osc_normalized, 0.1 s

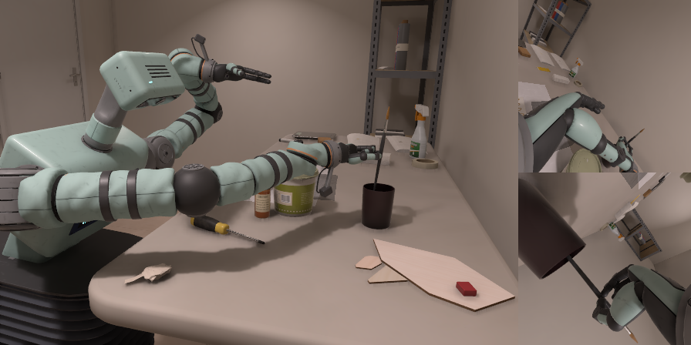R 796 222 916, 100 1 8, -1 100 2, 0, tips 14 29 91, 16 46 91, 5 37 57. L 463 282 1087, 88 -45 -14, -44 -89 12, 81, tips 13 10 103, 18 -89 104, 3 -89 105. Camera 775 -768 1113, -26 93 -25, 96 28 1

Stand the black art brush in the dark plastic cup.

[-0.007, 0.003, -0.062, 0.000, 0.000, 0.000, 1.00, 0.000, 0.000, 0.000, 0.000, 0.000, 0.000, 0.000, 0.000, 0.000, 0.000, 0.000, 0.000, 0.000, 0.000, 0.000, -1.00, 0.000, 0.000, 0.000, 0.000, 0.000, 0.000, 0.000, 0.000, 0.000]
